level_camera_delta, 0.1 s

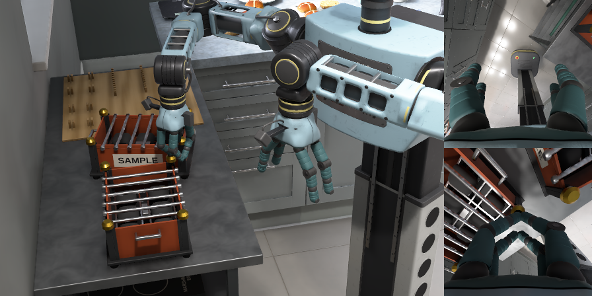R -141 827 1359, -2 100 1, 55 0 84, 0, tips 19 -1 129, 19 10 130, -19 6 131, -19 -6 131. L 106 665 999, 0 100 0, -65 0 76, 112, tips 19 66 131, 19 -66 131, -19 -66 131, -19 66 131. Base. Camera 960, -2 51 86, 100 4 0

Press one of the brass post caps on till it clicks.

R493482500499500498501t500503500i500491496m500492496r500508496 L498499501500500500500 B500500500
